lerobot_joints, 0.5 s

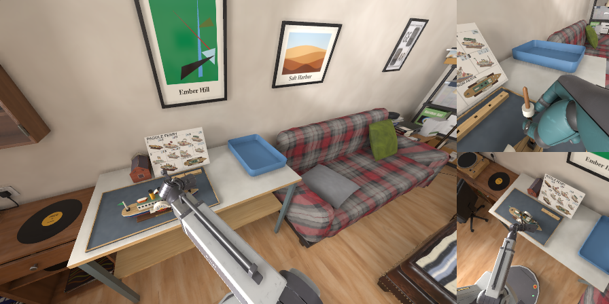R joints -27 89 54 -49 -66 123, 692 175 165, 60 18 -78, 31 -95 3, 0, tips 16 43 121, 16 62 122, 6 34 78, -8 30 70, -18 31 62. Torso joints 635. Base. Camera 36 143 811, 77 -26 -58, -32 -95 0
{"j1.pos": -26.7, "j2.pos": 89.2, "j3.pos": 53.6, "j4.pos": -48.8, "j5.pos": -65.6, "j6.pos": 123.2, "grip.pos": 0, "thumb_x.pos": 15.7, "thumb_y.pos": 42.6, "thumb_z.pos": 121.4, "index_x.pos": 15.7, "index_y.pos": 62.4, "index_z.pos": 122.2, "middle_x.pos": 6.5, "middle_y.pos": 34.2, "middle_z.pos": 77.9, "ring_x.pos": -8.4, "ring_y.pos": 29.6, "ring_z.pos": 69.7, "little_x.pos": -17.7, "little_y.pos": 31.1, "little_z.pos": 62.3, "t1.pos": 635.4, "forward.pos": 0.0, "left.pos": 0.0, "turn_left.pos": 0.0}

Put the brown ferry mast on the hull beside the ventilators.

{"j1.pos": -26.5, "j2.pos": 89.1, "j3.pos": 52.6, "j4.pos": -48.2, "j5.pos": -65.4, "j6.pos": 123.1, "grip.pos": 0, "thumb_x.pos": 15.7, "thumb_y.pos": 46.8, "thumb_z.pos": 120.0, "index_x.pos": 15.8, "index_y.pos": 59.4, "index_z.pos": 121.8, "middle_x.pos": 6.6, "middle_y.pos": 33.2, "middle_z.pos": 77.2, "ring_x.pos": -9.1, "ring_y.pos": 29.6, "ring_z.pos": 69.6, "little_x.pos": -16.9, "little_y.pos": 31.3, "little_z.pos": 62.7, "t1.pos": 635.4, "forward.pos": 0.0, "left.pos": -0.1, "turn_left.pos": 0.0}
